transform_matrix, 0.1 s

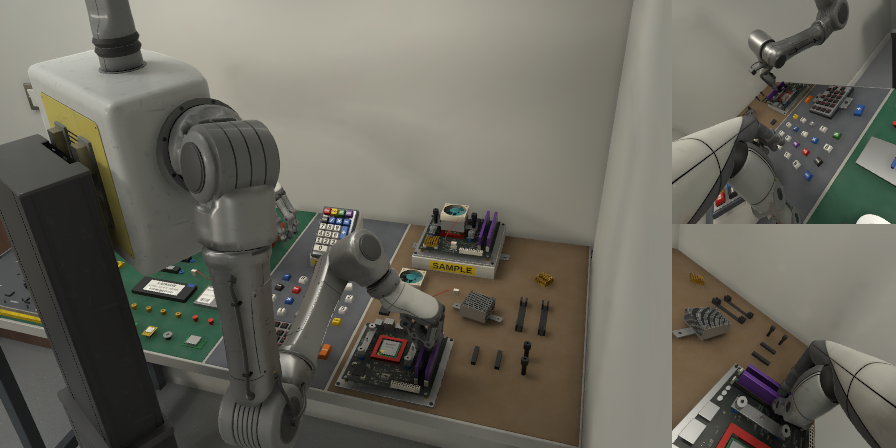R 388 -288 58, 3 -5 -100, 47 -88 6, 0, tips 17 40 133, 18 57 135, 7 49 68, -12 47 60. L 378 193 133, 0 0 -100, -14 99 0, 104, tips 9 10 133, 25 -112 135, 7 -113 135, -11 -113 131. Base. Camera -307 -903 880, 54 67 -51, 75 -66 -7
right matrix: 0.885 0.466 0.030 0.388 0.466 -0.883 -0.048 -0.288 0.004 0.056 -0.998 0.058; gripper: 0.000; thumb: 0.017 0.040 0.133; index: 0.018 0.057 0.135; middle: 0.007 0.049 0.068; ring: -0.012 0.047 0.060
left matrix: -0.990 -0.140 0.003 0.378 -0.140 0.990 -0.005 0.193 -0.002 -0.005 -1.000 0.133; gripper: 0.104; thumb: 0.009 0.010 0.133; index: 0.025 -0.112 0.135; middle: 0.007 -0.113 0.135; ring: -0.011 -0.113 0.131
base: 0.000 0.000 0.000

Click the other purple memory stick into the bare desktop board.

right matrix: 0.885 0.466 0.030 0.387 0.467 -0.883 -0.048 -0.287 0.004 0.056 -0.998 0.059; thumb: 0.017 0.039 0.133; index: 0.018 0.058 0.135; middle: 0.007 0.048 0.068; ring: -0.011 0.046 0.060
left matrix: -0.990 -0.140 0.002 0.378 -0.140 0.990 -0.003 0.193 -0.002 -0.003 -1.000 0.133
